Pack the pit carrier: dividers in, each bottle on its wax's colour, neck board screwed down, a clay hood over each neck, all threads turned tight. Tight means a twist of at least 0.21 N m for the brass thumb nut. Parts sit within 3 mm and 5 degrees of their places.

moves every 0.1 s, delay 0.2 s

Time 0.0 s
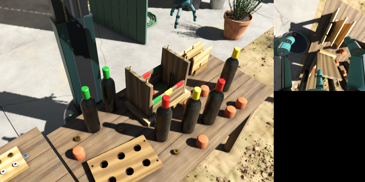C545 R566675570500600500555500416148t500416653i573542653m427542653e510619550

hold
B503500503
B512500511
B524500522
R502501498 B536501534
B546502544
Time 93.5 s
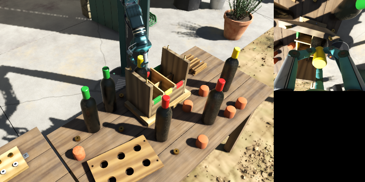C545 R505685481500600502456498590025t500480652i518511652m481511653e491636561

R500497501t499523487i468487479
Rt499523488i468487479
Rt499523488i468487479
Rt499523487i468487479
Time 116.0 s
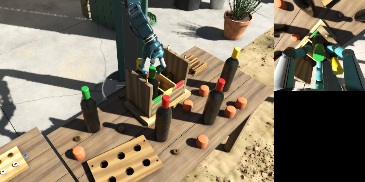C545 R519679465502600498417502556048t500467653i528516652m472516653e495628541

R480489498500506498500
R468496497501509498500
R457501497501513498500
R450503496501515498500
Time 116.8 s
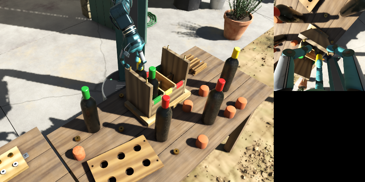C545 R493672464505600500436504576050t500467653i529517653m471517653e481630542

R468500501502512502500
R480499501502508502500
R491499500
hold
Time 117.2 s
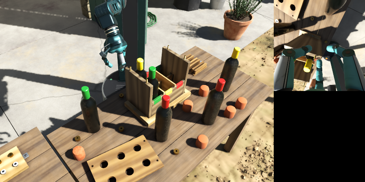C545 R477673464504600502452500588050t500467653i529517653m471517653e475630542

hold
hold
B504500501
B516500505
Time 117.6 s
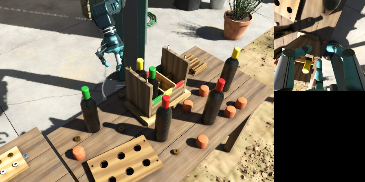C545 R475673464503600502453499588050t500467653i529517653m471517653e475630542

B532500512
B546501519
R500505493 B552501523
R501504494 B551501521
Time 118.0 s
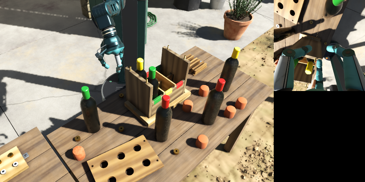C545 R478672454503600502451500587050t500467653i529517653m471517653e476630530

B543501517
B529501512
hold
hold
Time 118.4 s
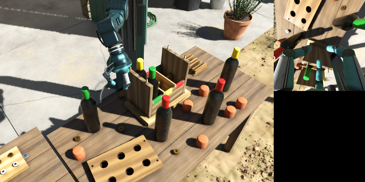C545 R485674432502600503447499585050t500467653i529517653m471517653e480630512

hold
hold
hold
hold
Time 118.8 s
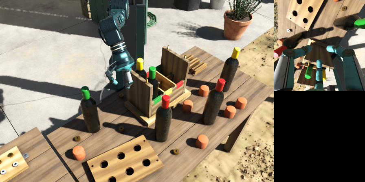C545 R486672435503600502447500585050t500467653i529517653m471517653e480630512

hold
hold
hold
hold
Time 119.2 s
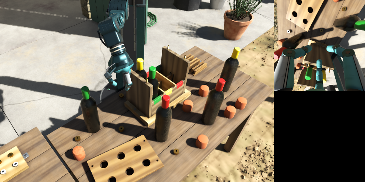C545 R486673434503600503447499585050t500467653i529517653m471517653e480630512

R498500499
R490500499499502501500
R478500500498505502500
R463501502499508501500
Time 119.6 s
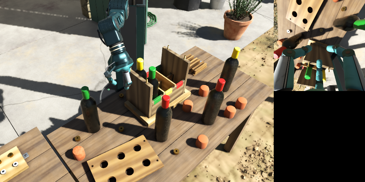C545 R484672434502600502448499585050t500467653i529517653m471517653e479630512

R451500502501511499500
R444499501502513499500
R443498500501514499500
R445499501499514501500
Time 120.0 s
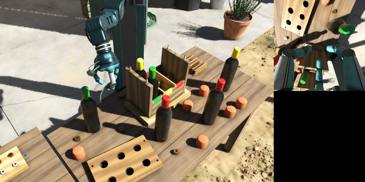C545 R465672435502600502461499592050t500467653i529517653m471517653e470629512

R450501502498513502500
R465506503499509502500
R480509502499506502500
R491507500
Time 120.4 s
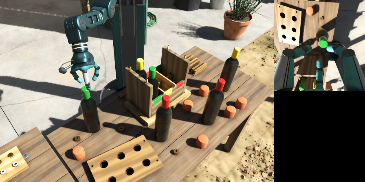C545 R445673435502600501478500598050t500467653i529517653m471517653e462627514

hold
hold
R501500500
hold
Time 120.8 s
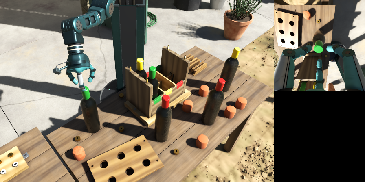C545 R442675435500600500481500598050t500467653i529517653m471517653e461628514

hold
R501507500
R502515500
R502520500
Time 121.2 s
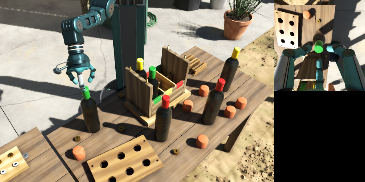C545 R442676435500600500481500598050t500467653i529517653m471517653e461628514

R500522500
R500522500
R500521500t500503500i497499500m503498500
R500518500t500504499i496498499m504498499
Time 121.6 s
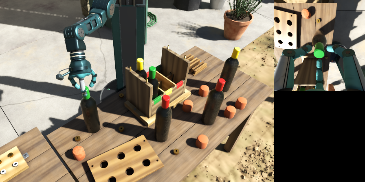C545 R443685435500600500481500598050t500467653i529517653m471517653e462629515

R500514500t500510497i489493496m512493496
R500508500t500502499i499499499m502499499
Rt500506499i493496498m508496498
Rt500497502i504502502m496503502
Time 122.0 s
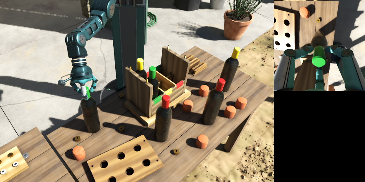C545 R443691435500600500481500598033t500474651i521512650m479512651e462629515

Rt500499502i501501502m499500502
Rt500502501i499500502m497502501
Rt500505500
Rt500506500i496498500
Rt500505500i496497500
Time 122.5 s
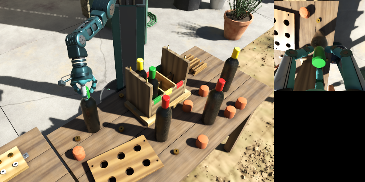C545 R443691435500600500481500598036t500474653i523513652m477513652e462629515

Rt500499500i496497500
Rt500506497i493496497m506496498
Rt500516493i482489490m518490492
Rt500521490i478487486m522487488
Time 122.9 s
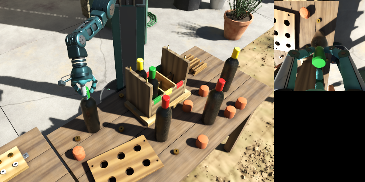C545 R443691435500600500481500598032t500476653i520511653m477513652e462629515

Rt500516493i482490490m515491493
Rt500518492i480488488m518490491
R500494500i480488488
R500489500i480488488
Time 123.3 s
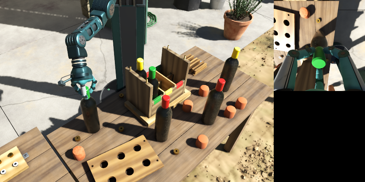C545 R443691435500600500481500598027t500478652i518511652m481511651e462629515

R500482499t500519490i478487486m519489489
R500473499t500522489i476485484m522487486
R500467500t500524487i473484481m525485484
R500461501t500525486i472483480m526485483
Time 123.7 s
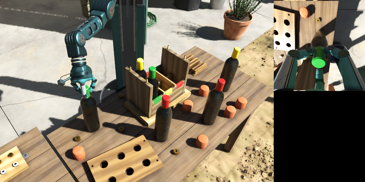C545 R443687435500600501481500598027t500478652i518510652m481511651e462630515

R500466501i472483480
R500476501i472483480
R500488501
hold
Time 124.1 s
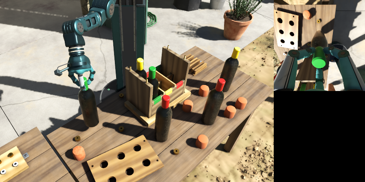C545 R443676435500600500481500598026t500479652i518510652m481511651e461628514

hold
R501495502i472482480m525484483
Ri472482480m525484483
Ri472482480m525484483
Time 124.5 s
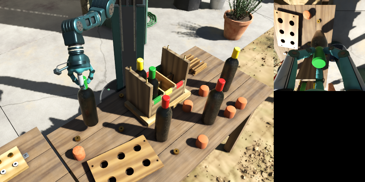C545 R443675435500600500481500598026t500479652i518510652m481511651e461628514

Ri472482480m525484483
Ri472482480m525484483
Ri472482480m525484483
Ri472482480m525484483
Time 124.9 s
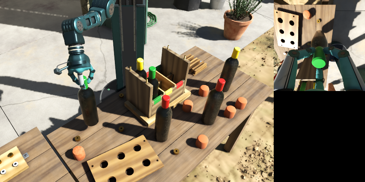C545 R443675435500600500481500598026t500479652i518510652m481511651e461628514

R501494503i472482480m525484483
Ri473482480m525484483
R500495502i473482480m525484483
R500495501i473482480m525484483
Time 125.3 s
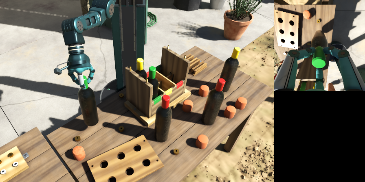C545 R443675435500600500481500598026t500479652i518510652m481511651e461629514

R500493501i473482480m525484483
R500490502i473482480m525484483
R498484505i473481480m525484483
R496479509500499500500i473481480m525484483
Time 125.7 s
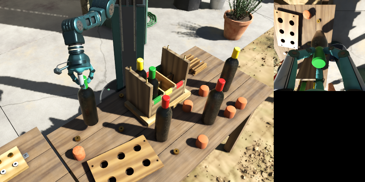C545 R443674435500600500481500598026t500479652i518510652m481511651e461628514

R492475515i473481480m525484483
R488472523500499500500i473481480m525484483
R485472532500499500500i473481480m525483483
R485473539i473481480m525483483
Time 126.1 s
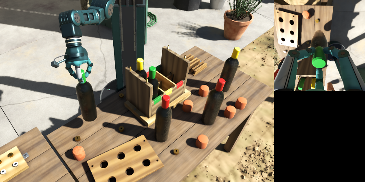C545 R440666441500600500480500598026t500479652i518510652m481511651e459630517

R487475544i473481480m525483483
R490477545i473481480m525483483
R494479543i473481480m525483483
R497480538501501500500i473481481m525483483
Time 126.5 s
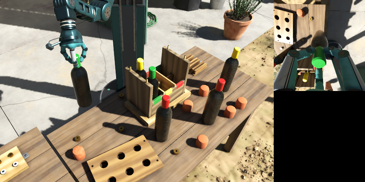C545 R434658458500600500479501598026t500479652i518510652m481511651e455637524

R499482531501502500500i473481481m525483483
R501485524i473481480m525483483
R502489515i473481480m525483483
R502493507i473481480m525483483
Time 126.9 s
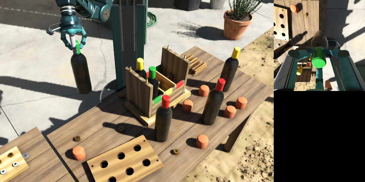C545 R433652471500600500481500598026t500479652i518510652m481511651e453641529

Ri473481481m525483483
Ri473480481m525483483
Ri474480480m525483482
Ri474480480m525483482 B497500503
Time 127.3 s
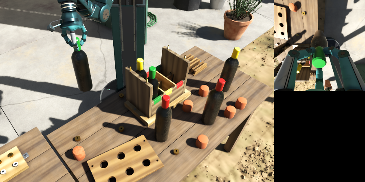C545 R433651472500600501481499598026t500479652i518510652m481511651e453641529

Ri474480480m525483482 B490500513
Ri474480480m525483483 B479499529
Ri474480480m525483483 B468498549
R503493506i474480480m525483482 B458497567
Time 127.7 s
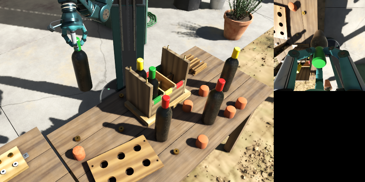C545 R435652474500600501479499598026t500479652i518510652m481511651e454641532

Ri474480481m525482482 B451496576
R504494504t500524487i474480481m525482482 B446495583
Ri474480480m525482482 B443494586
Ri474480480m525482482 B441493585
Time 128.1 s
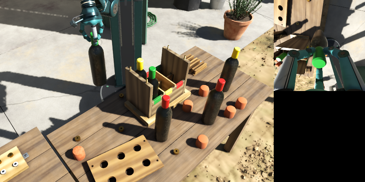C545 R459651488500600501462499592026t500479652i518510652m481511651e467641547

Ri474480480m525483483 B442493581
Ri474480480m525482482 B447494572
Ri474480480m525482482 B453495562
R499496500i474480480m525482483 B461495550
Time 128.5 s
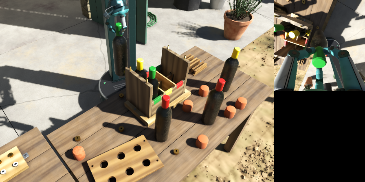C545 R484651509500600500441500581026t500479652i518510652m481511651e478641568

Ri474480480m524483483 B471496536
Rt500525487i474480480m524483483 B482497519
R499497497i474479480m524483483
Ri474479480m524483483
